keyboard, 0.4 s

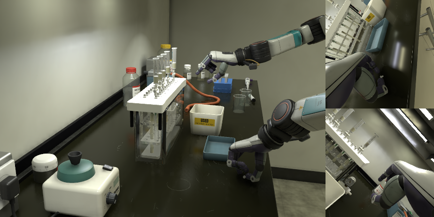R 159 260 1263, -58 80 15, -81 -59 2, 20, tips 15 20 122, 15 75 123, 6 36 87, -9 31 78, -18 32 70. L 215 441 809, -19 97 -14, 58 0 -81, 2, tips 18 -33 104, 19 -63 104, 7 -36 87, -9 -31 78, -18 -32 70. Camera 441, 0 29 96, 100 -1 0

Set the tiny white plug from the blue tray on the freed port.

R> d1 s1 L> d1 f1 s2
